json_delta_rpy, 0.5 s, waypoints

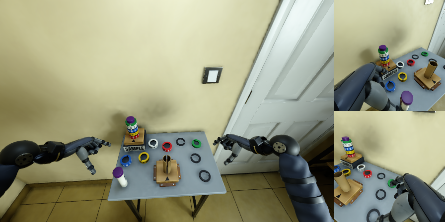R 437 -264 177, -8 50 -86, 99 15 -1, 56, tips 15 -1 124, 15 96 125, 6 43 75, -10 40 66, -22 39 60. L 420 238 220, -10 -49 -86, -98 21 0, 72, tips 15 12 123, 15 -105 124, 6 -44 74, -10 -40 67, -22 -39 60. Base. Camera 134 -6 685, 76 -4 -64, -6 -100 0

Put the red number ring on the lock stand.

{"right": {"position": {"x": 59.5, "y": 87.9, "z": -44.8}, "rotation": {"roll": 3.0, "pitch": 0.3, "yaw": -15.0}, "grip": 0.46, "thumb": {"thumb_x": 0.0, "thumb_y": 9.3, "thumb_z": 0.2}, "index": {"index_x": 0.0, "index_y": -11.4, "index_z": 0.4}, "middle": {"middle_x": 0.0, "middle_y": 0.0, "middle_z": -0.1}, "ring": {"ring_x": 0.0, "ring_y": 0.2, "ring_z": -1.4}, "little": {"little_x": 0.2, "little_y": 0.0, "little_z": -1.3}}, "left": {"position": {"x": 0.3, "y": 0.6, "z": -0.3}, "grip": 0.74, "thumb": {"thumb_x": -0.1, "thumb_y": -0.4, "thumb_z": 0.1}, "index": {"index_x": -0.1, "index_y": -0.2, "index_z": 0.3}, "middle": {"middle_x": 0.1, "middle_y": 0.5, "middle_z": 0.2}, "ring": {"ring_x": 0.0, "ring_y": -0.6, "ring_z": -0.6}, "little": {"little_x": 0.2, "little_y": -0.8, "little_z": 0.2}}, "base": {"forward": -0.1, "left": 0.0, "turn_left": 0.0}}
